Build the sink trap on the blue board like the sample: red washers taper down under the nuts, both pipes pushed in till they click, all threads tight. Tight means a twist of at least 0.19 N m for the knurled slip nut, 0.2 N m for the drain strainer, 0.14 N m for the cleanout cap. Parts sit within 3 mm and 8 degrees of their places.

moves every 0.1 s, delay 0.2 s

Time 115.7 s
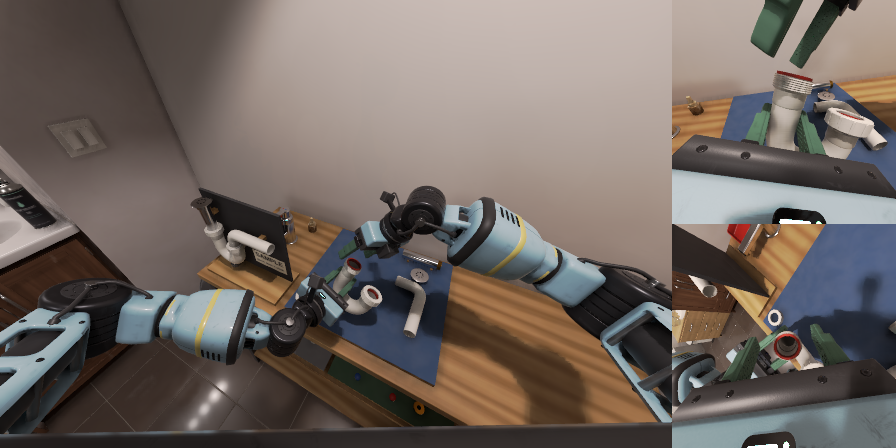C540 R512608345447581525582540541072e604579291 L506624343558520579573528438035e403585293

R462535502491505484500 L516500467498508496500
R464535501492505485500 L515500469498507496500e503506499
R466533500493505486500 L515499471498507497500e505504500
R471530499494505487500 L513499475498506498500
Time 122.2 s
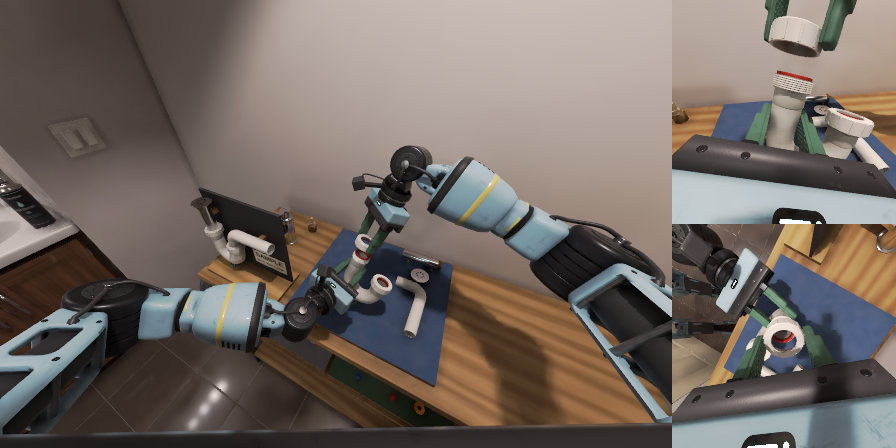C540 R519603348464593489476503597053e592568301 L513622350561515578575521437035e409587294

R496510498
R497508498
R498505499
R499503500
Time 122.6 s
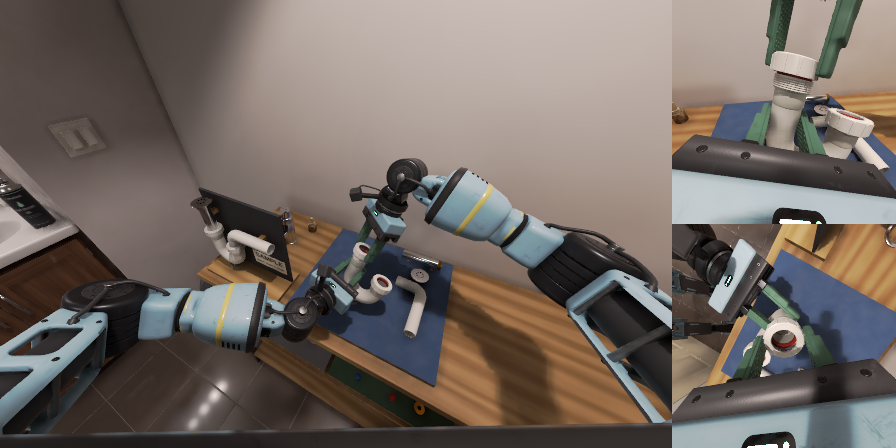C540 R518609347465593489476503597053e592570300 L513622350561515578575521437035e409587294

hold
hold
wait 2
R500500500493519498500
R500500501485539495500
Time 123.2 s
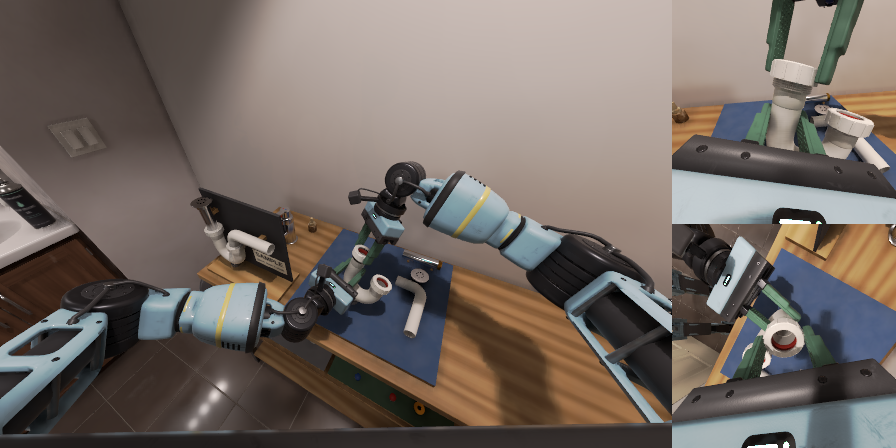C540 R517610347465593488476503597052e591571300 L513622350561515578575521437035e409587294

R500500501482547494500
R500500500482547495500
R500500500483546495500
R500500500482546494500
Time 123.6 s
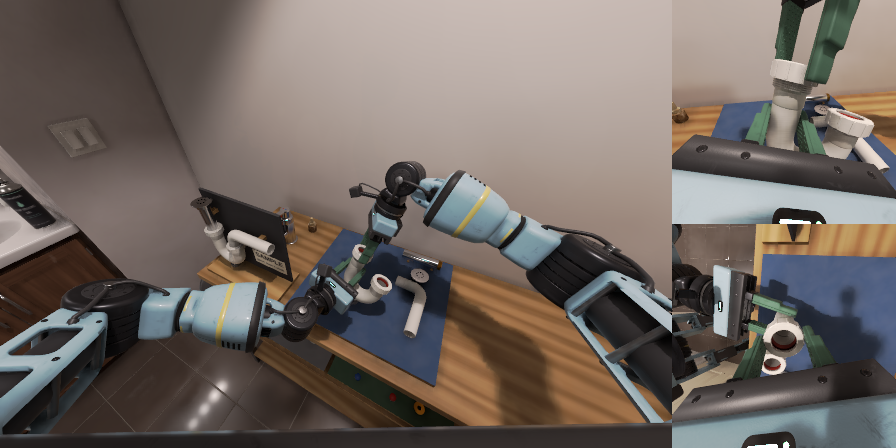C540 R518610347465593488513517598053e591571300 L513622350561515578575521437035e409587294

R500501500482546494500
R500501500482547494500
R500501500482547494500
R500500500482546494500
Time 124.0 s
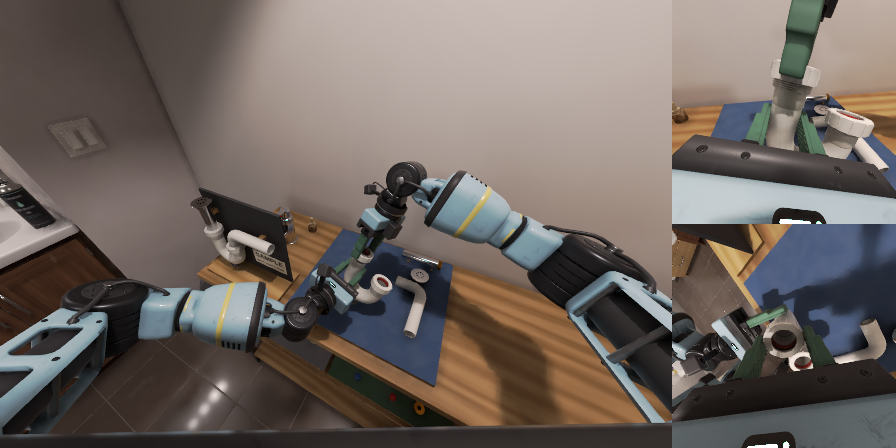C540 R518610347464593489578537551053e592571300 L513622350561515578575521437035e409587294

R500500500482546494500
R500500500482546494500
R500500500482546495500
R500500500482546495500
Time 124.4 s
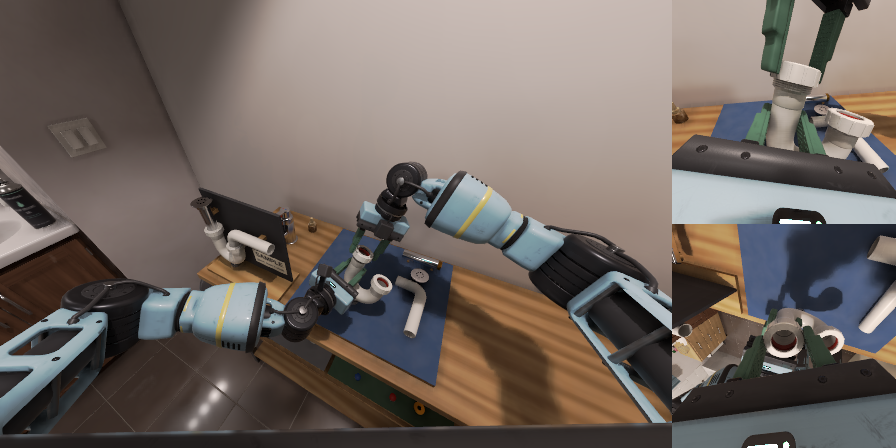C540 R518610347464593489592533479053e592571300 L513622350561515578575521437035e409587294

R500500500482546494500
R500500500482546494500
R500499500482546495500
R501498500482547495500
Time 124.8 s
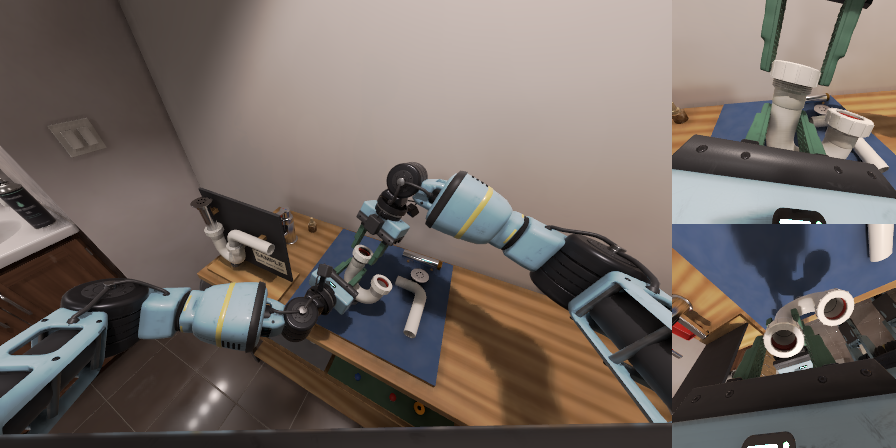C540 R518610347464593490563516424053e592570300 L513622350561515578575521437035e409587294

R502496501482547494500
R502496501483543495500
R501496501489527497500
hold
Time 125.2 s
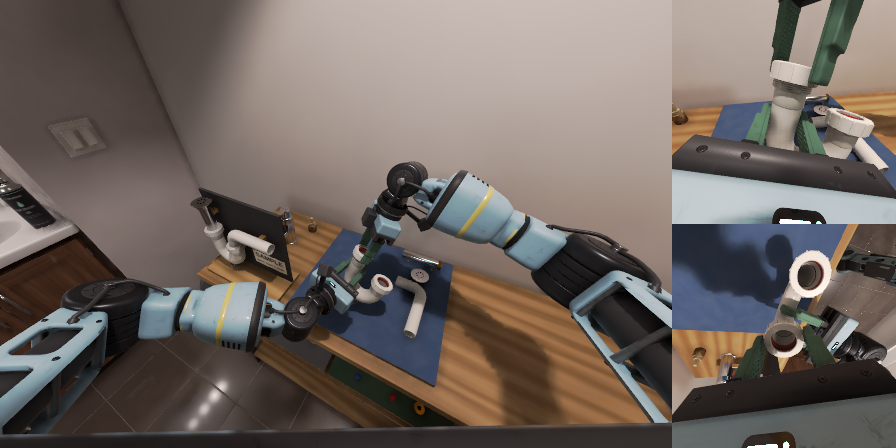C540 R518610347464593490490486402053e593570300 L513621350562514577574522437035e409587294

hold
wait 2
R500500500
hold
hold
